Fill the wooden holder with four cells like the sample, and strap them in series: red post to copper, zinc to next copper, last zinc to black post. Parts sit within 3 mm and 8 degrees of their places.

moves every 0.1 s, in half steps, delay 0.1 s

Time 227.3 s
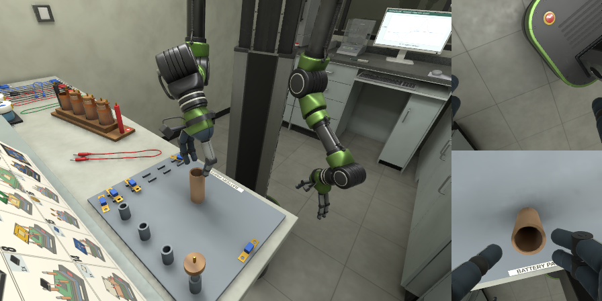C534 R484590360500600500437500577049t500467646i512532647m488532647e473559456 L591667409495599514458485590126t500575645i512426647m488426647e572561446

hold
hold
R500514502
R500528502t500505500i500495500m500496500
R500538502m500495500
R500536502t500505500i500494500m500495500
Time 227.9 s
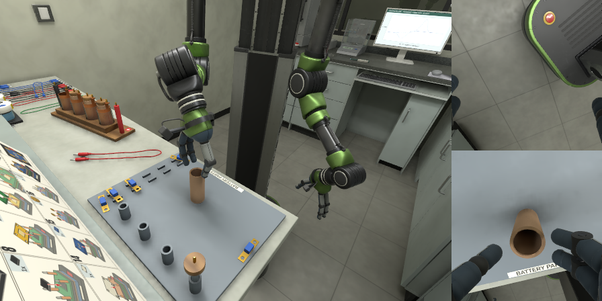C534 R484592360500600500437500577048t500467646i512532647m488532647e473559457 L591667409495599514458485590126t500575645i512426647m488426647e572561446

R500526502t500506500i500494500m500495500
Rt500506500i500494500m500495500
Rt500506500i500494500m500495500
Rt500501500i500499500m500499500
Rt500506498i500495498m500496499
Rt500511496i500492497m500492498
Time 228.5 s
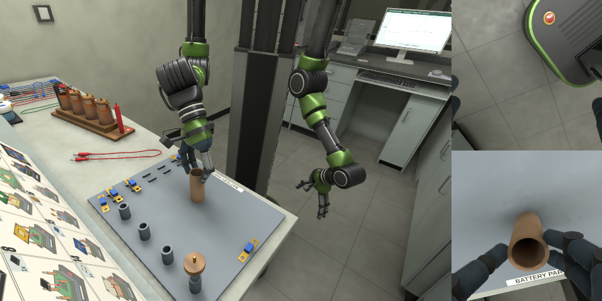C534 R484597360500600500437500577034t500474646i512524647m488526647e473559458 L591667409495599514458485590126t500575645i512426647m488426647e572561446

R500490502t500514495i500489497m500490497
R500472502i500489497m500490497
R490450511500502500500m500489497
R472430524500506500500i500488497
R444428545500510500500
R416440567498516500500
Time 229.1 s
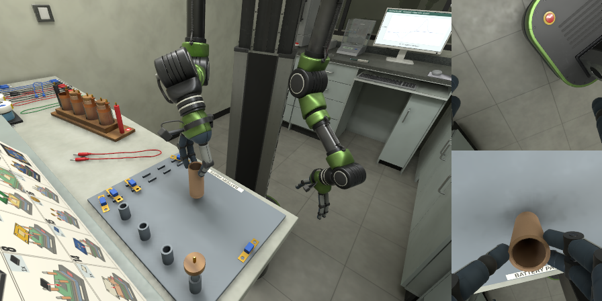C534 R482591361500600500437500578032t500476645i512524647m488525647e472559458 L591667409495599514458485590126t500575645i512426647m488426647e572561446

R397456584498520500500
R387466593498522502500
R383470596498524502500
R383474596498524502500
R383474594496524501500
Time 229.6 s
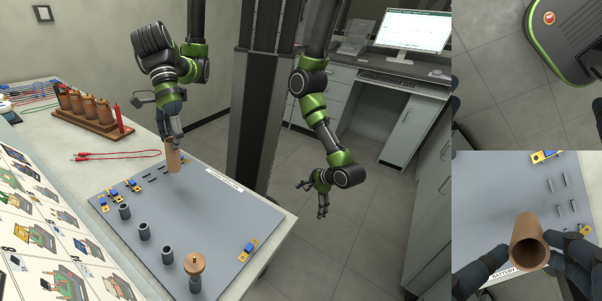C534 R463582376500600498448502585032t500476645i512524647m488525647e471561469 L591667409495599514458485590126t500575645i512426647m488426647e572561446

R383476594495522503500
R383474596495522503500
R383474596497524506500
R381474596497524506500
R381476596497524506500
